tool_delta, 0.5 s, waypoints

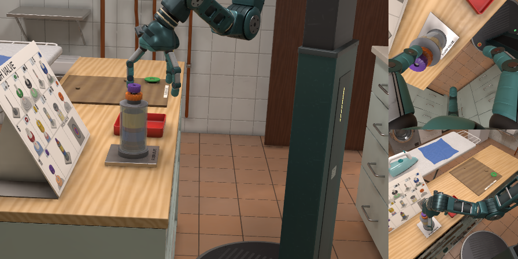R -72 426 1595, 0 100 0, 99 0 15, 121, tips 0 -70 152, 59 34 153, -59 34 153. Base. Camera 618, 1 32 95, 100 -4 0

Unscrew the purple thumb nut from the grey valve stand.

R480487500500500499499t500501500i500500500m500500500
